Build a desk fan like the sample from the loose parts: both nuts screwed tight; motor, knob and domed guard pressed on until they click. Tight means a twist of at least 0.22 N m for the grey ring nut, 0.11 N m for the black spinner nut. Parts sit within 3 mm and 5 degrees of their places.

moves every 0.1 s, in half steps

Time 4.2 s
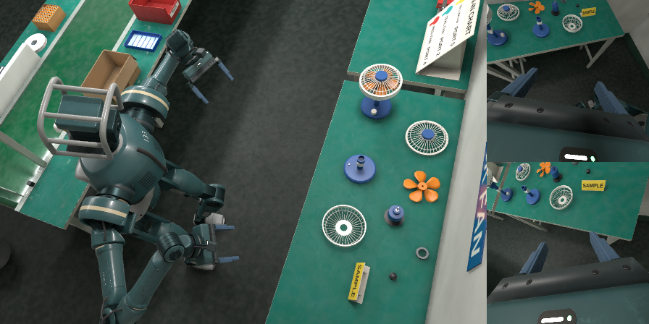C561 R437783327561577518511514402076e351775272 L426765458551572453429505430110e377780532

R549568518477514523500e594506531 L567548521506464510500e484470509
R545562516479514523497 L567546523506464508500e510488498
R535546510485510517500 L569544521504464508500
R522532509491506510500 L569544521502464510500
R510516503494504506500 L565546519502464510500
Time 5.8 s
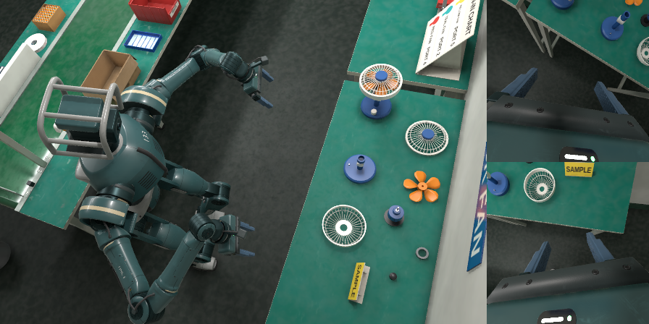C561 R446796330549587500500500400070e371776280 L466794472550586498496500400110e397788520

B502501500
B507504498
B515508496
B524512494
B532516492
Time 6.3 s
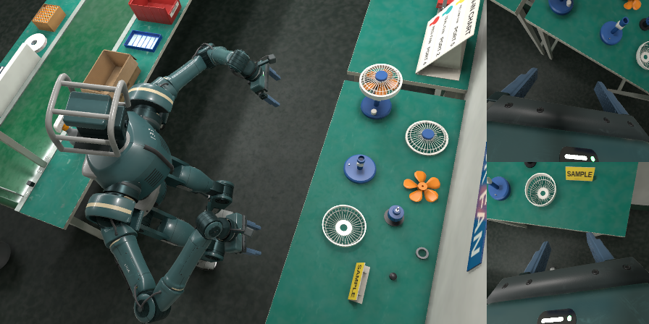C561 R453796331549587499498500400070e376776282 L475794473551586498494500400110e404788521

B539519490
B545522489
B551525488
B556527486
B559529485
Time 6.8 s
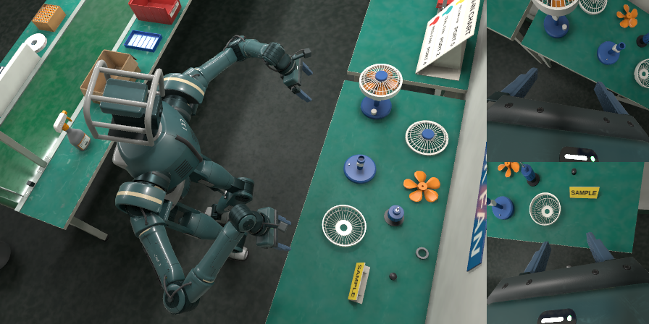C561 R478796333549587497494500400070e397776287 L506794474550586495490500401110e436788525

B561530484
B563531484
B564531484
B563531485
B561530485
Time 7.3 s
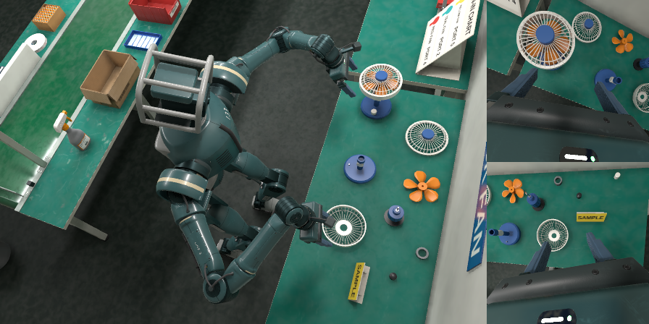C561 R510796335548587494488500401070e426776294 L546794473550586492484500401110e479788529

B558528485
B554526486
B549524488
B544522489
B537519490
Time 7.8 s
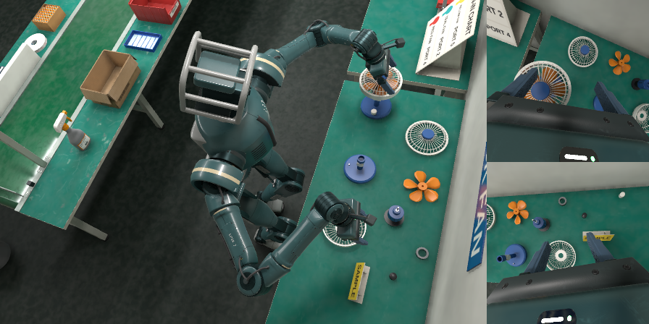C561 R535796334548587492483500401070e451776297 L578794471549586490479500402110e515788530

B530515492
B522511495
B514507497
B506503498
hold
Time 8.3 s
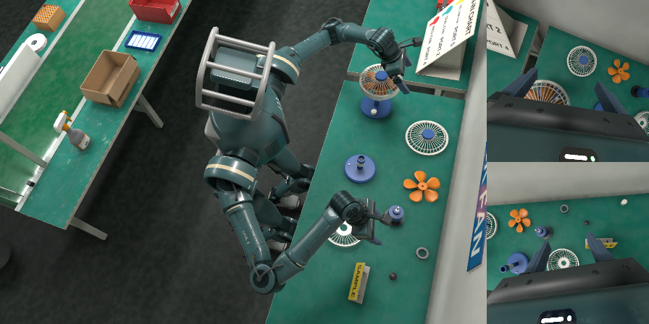C561 R543796334548587491482500402070e460776299 L588794470549586489478500402110e529788530

hold
hold
hold
E500501
E499516
E498544
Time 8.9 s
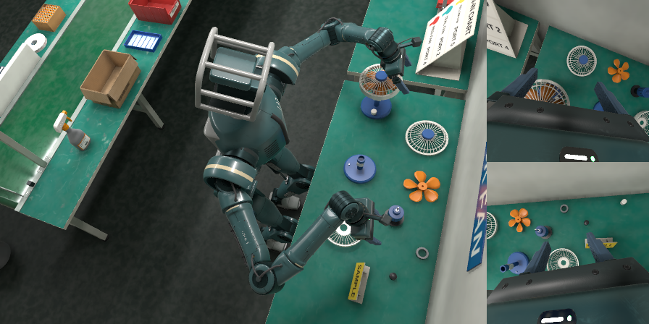C561 R543796334548587491482500402070e460776298 L588794470549586489478500402110e528788530

E497575
E496593
E496589
E497564
hold
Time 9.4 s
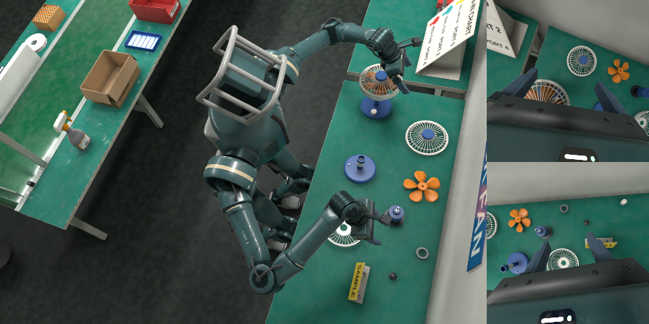C561 R543796334548587491482500402070e460776298 L588794470549586489478500402110e529788530

hold
hold
hold
hold
hold
R502512483500502498503
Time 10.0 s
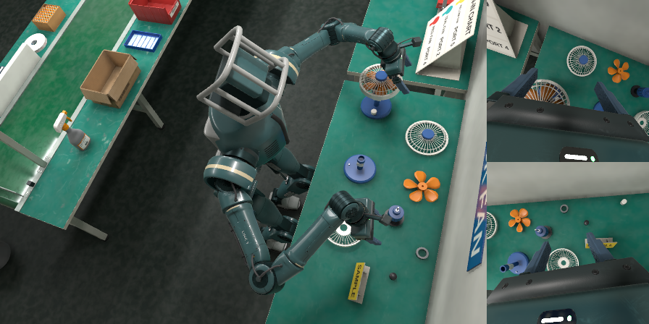C561 R543796334548587491482500402070e460776298 L588794470549586489478500402110e529788530

R505528464499504496495
R509544440499508494500
R512554425498508492491
R512560416498510490500
R511564413498510490496
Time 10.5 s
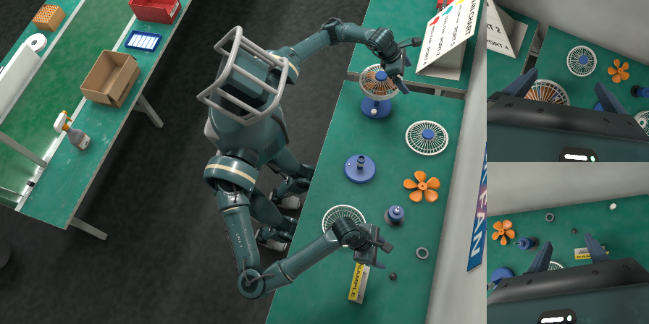C561 R546809316552584486474500403058e450781296 L588794470549586489478500402110e529788530

R512564410498510490500
R512564410498510490497
R511564413498510490500
R511564413496510491496
R512564410496512491500
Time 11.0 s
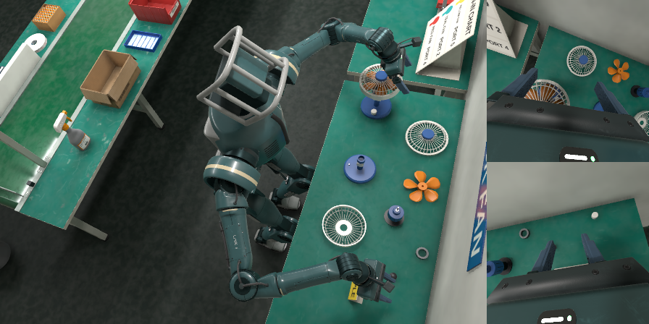C561 R549827292557579479466500406051e443786296 L588794470549586489478500402110e528788530

R514562410498512490497
R515564414498510490500
R518564417496510491500
R525566428496508493500
R530562441497506495500e543522514
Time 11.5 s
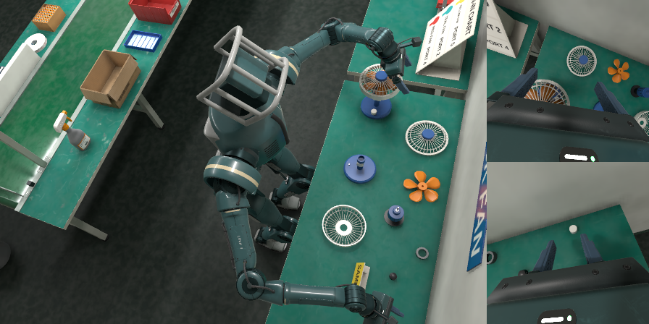C561 R554844270561574472458500409048e446792298 L588794470549586489478500402110e529788530

R531550461
R528532478500502498503
R515518494
R506506499500500500495
hold
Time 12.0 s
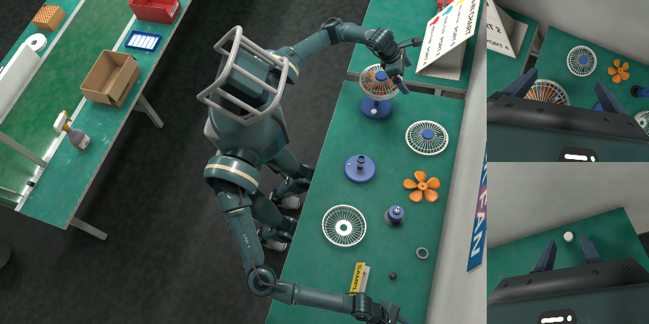C561 R558851266561574471457500410046e453795300 L588794470549586489478500402110e528788530

hold
hold
R512514497
R522528490
R526538487
R526536487
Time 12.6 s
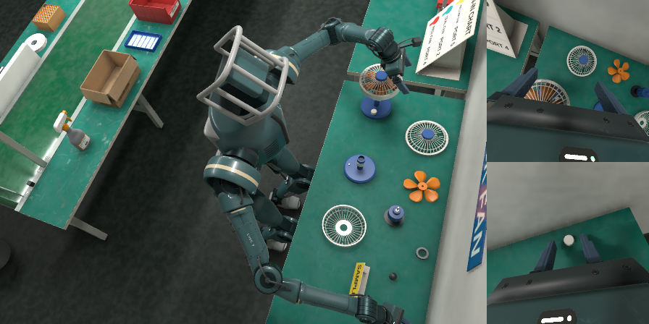C561 R562856264561574471457500409046e459798303 L588794470549586489478500402110e528788530

R520528491500502500500
R515518494
R507508496
hold
hold
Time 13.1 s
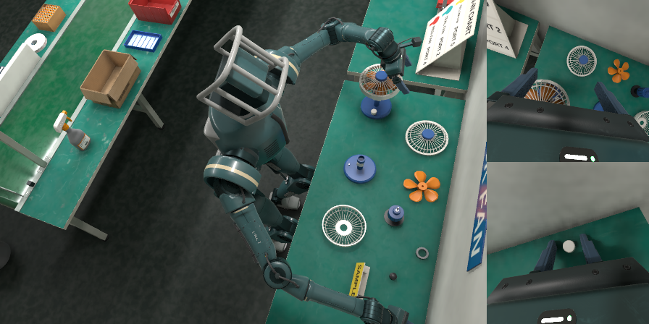C561 R565860263561574471457500410046e465800306 L588794470549586489478500402110e528788530

hold
R500498500
R500496500500500500463
hold
hold
hold
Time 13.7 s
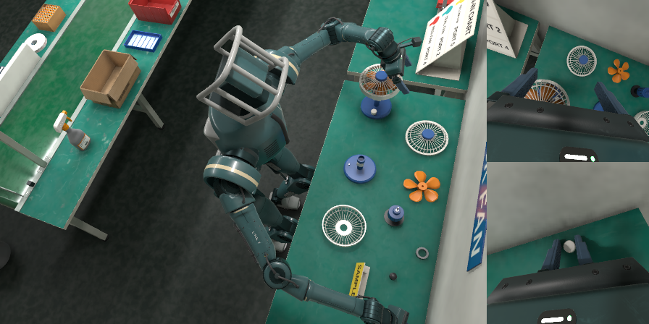C561 R565859263561574471457500410023e464799306 L588794470549586489478500402110e528788530

hold
hold
hold
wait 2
Re502482493
Re504472491
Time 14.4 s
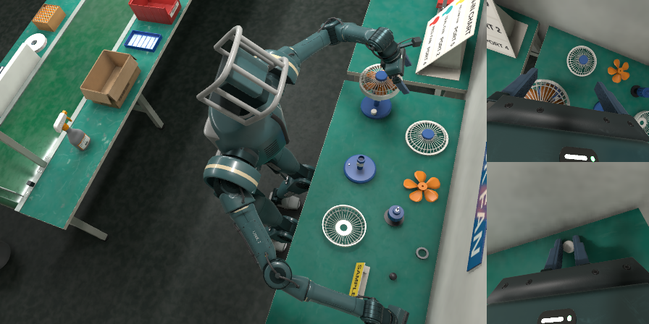C561 R565859263561574471457500410021e465798306 L588794470549586489478500402110e528788530

R500500500e506470490
Re507472494
Re509474496
Re509474496
Re510474498
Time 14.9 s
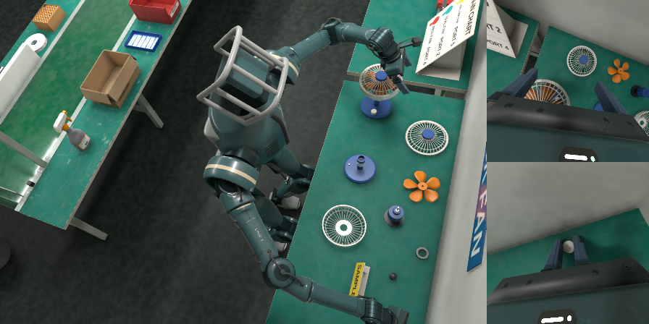C561 R565860263561574471457500410021e467791304 L588794470549586489478500402110e528788530

Re514472498
R502500500e511476501
Re513480501
Re513476503
Re514474505
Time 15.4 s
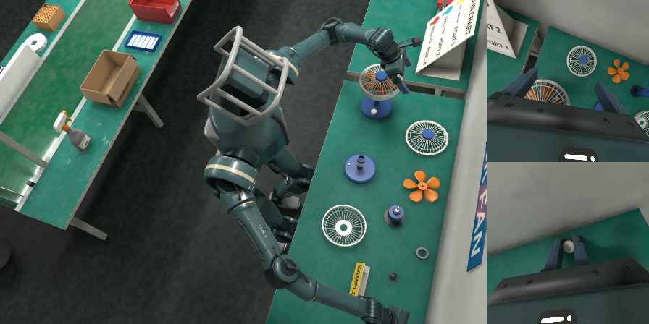C561 R565860263561574471457500410021e470784304 L588794470549586489478500402110e529788529

hold
hold
R500500502
hold
hold
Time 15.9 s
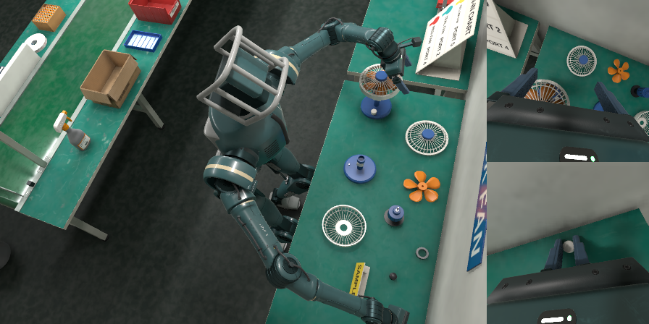C561 R565859263560574471457500410021e471782304 L588794470549586489478500402110e529788530

R498478500
R496456507500498498500
R488442532500496498500e465448476
R483440562500494500500e450450474
R480442584500494500500e446458477
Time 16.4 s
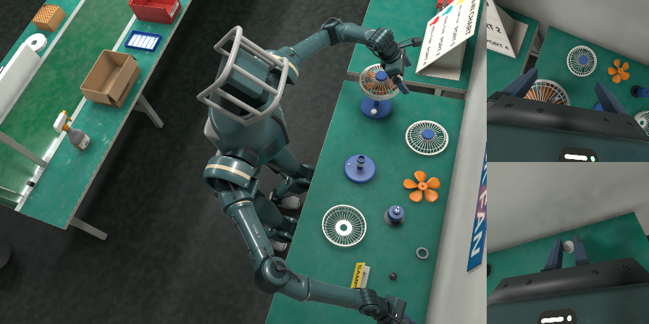C561 R562847272562573472460500409021e464773300 L588794470549586489478500402110e529788530

R481446594500494500500
R480452598500492500500
R479456602500492502500
R477464605500492502500
R478470607500492500500
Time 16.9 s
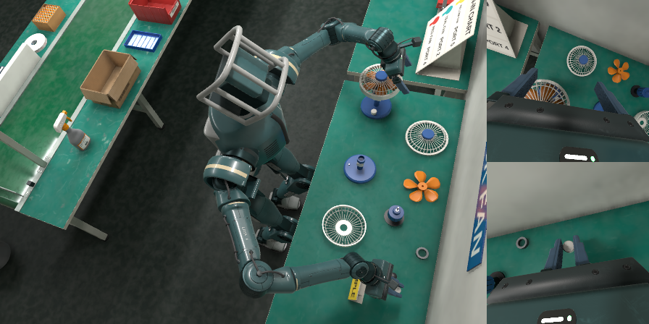C561 R556835299564573476466500406021e454767296 L588794470549586489478500402110e528788530

R477478609500492500500e491490498
R476482607500492502500e502488501
R476488609500492502500e511494503
R477494611500492500500e522500507
R477496611500492500500e534498510
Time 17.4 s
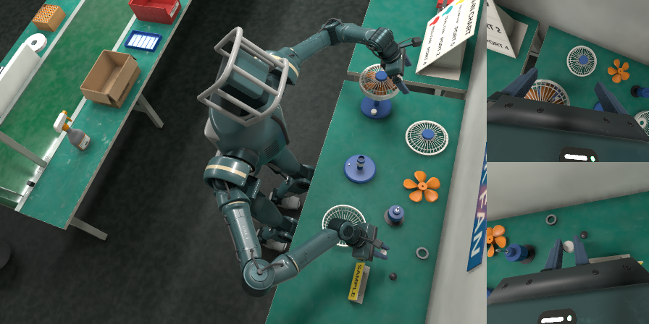C561 R550831328566573481472500404021e455766297 L588794470549586489478500402110e529789529

R477498609500494502500e543500514
R477500609500494500500e547502515
R476502609500492500500e558506524
R477502611500492500500e565502529
R477504611500492500500
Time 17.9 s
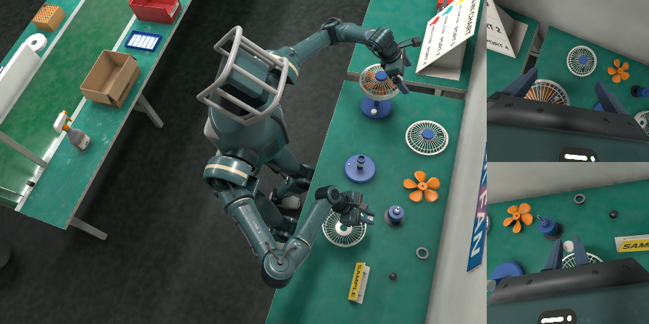C561 R544831354566573485478500402021e469766302 L588794470549586489478500402110e529788530

R477506611500492500500e575510543
R477508609500492502500e580504556
R476510609500492500500e583502565
R477512609500492500500
R477516609500492500500
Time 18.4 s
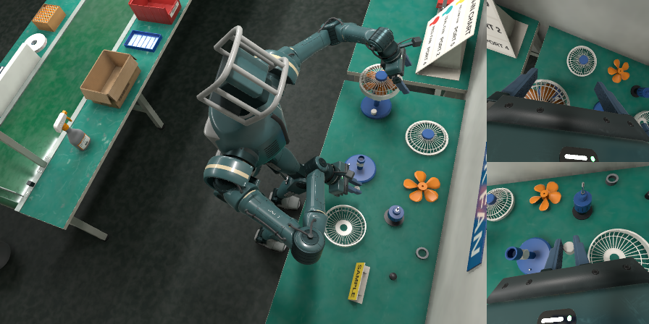C561 R536833386567573490486500401020e490769318 L588794470549586489478500402110e529788529

R476520609500492500500
R476524607500492500500e562534598
R477528605500492500500e553536600
R479538594500494500500e540540593
R481546579502494500500
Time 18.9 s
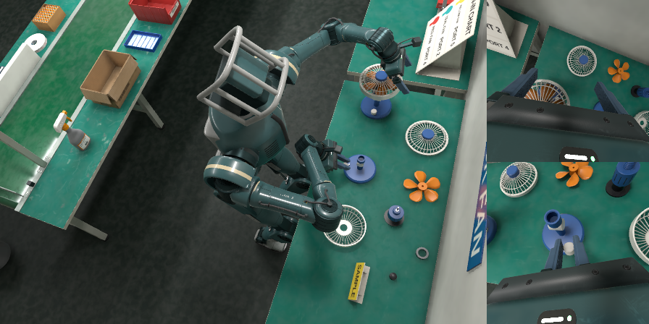C561 R530842413568573494492500400020e505779343 L588794470549586489478500402110e529788529

R488546549
R495540520
R500524506
hold
hold
hold
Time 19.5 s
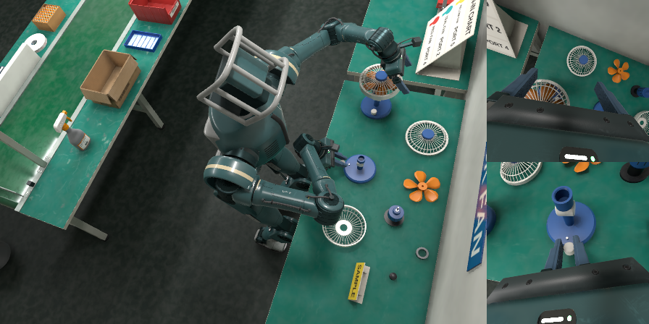C561 R529848418568573496493500400020e507785350 L588794470549586489478500402110e529788529

hold
R515502500500500502500
R529506501
R535508501500500502500
R529510501
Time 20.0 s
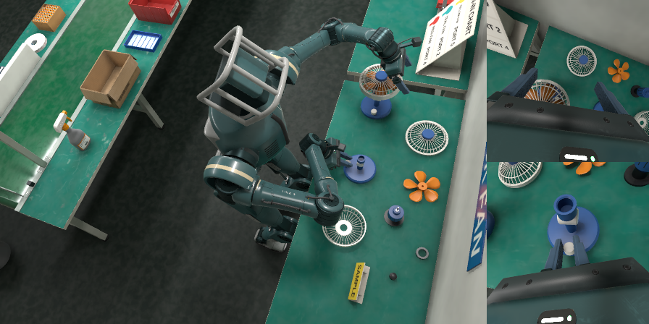C561 R535850418568574495493500400020e506785350 L588794470549586489478500402110e529788529

R516512500
R506512500
R502512501
R500514500
hold
